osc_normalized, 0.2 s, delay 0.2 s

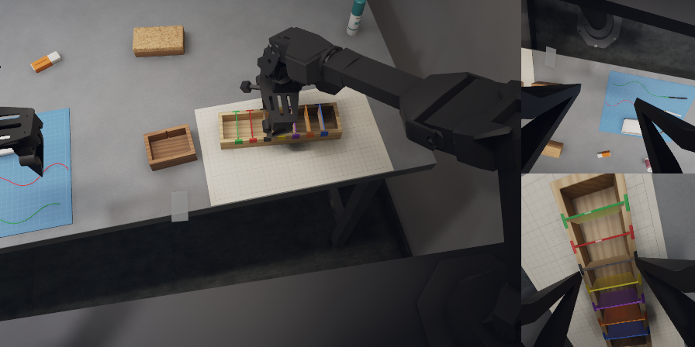R 478 -192 43, -2 11 -99, 100 -4 -2, 66. L 345 199 210, -4 -3 -100, 3 100 -3, 66. Camera 25 -102 767, 43 -7 -90, -15 -99 0

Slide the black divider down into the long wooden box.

[-0.006, -0.003, 0.144, 0.004, -0.005, 0.004, -0.99, 0.000, 0.000, 0.000, 0.000, 0.000, 0.000, -1.00]
